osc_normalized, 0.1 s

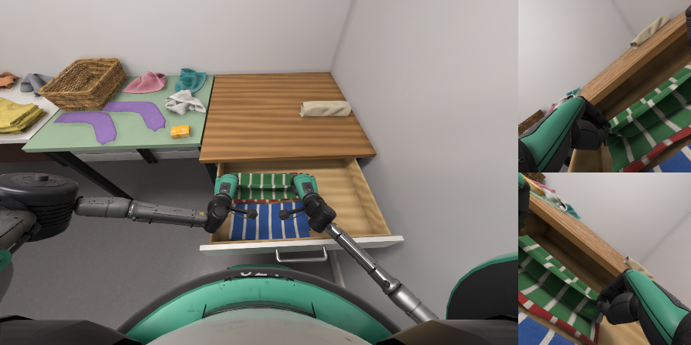R 451 -140 753, 45 5 -89, 88 10 46, 0, tips 18 43 123, 21 56 127, 4 48 123, -13 47 122, -28 49 109. L 451 93 754, 46 -4 -89, -89 6 -46, 0, tips 14 -49 121, 19 -58 127, 3 -52 124, -12 -48 122, -28 -50 109. Base. Head 0 52. Camera 103 0 1349, 57 0 -82, 0 -100 0

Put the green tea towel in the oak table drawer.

[-0.017, 0.000, -0.011, 0.000, 0.000, 0.000, 1.00, 0.000, 0.000, 0.000, 0.000, 0.000, 0.000, 0.000, 0.000, 0.000, 0.000, 0.000, 0.000, 0.000, 0.000, 0.000, -0.016, 0.004, -0.011, 0.000, 0.000, 0.000, 0.99, 0.000, 0.000, 0.000, 0.000, 0.000, 0.000, 0.000, 0.000, 0.000, 0.000, 0.000, 0.000, 0.000, 0.000, 0.000, 0.000, 0.000, 0.000, 0.000, 0.000]
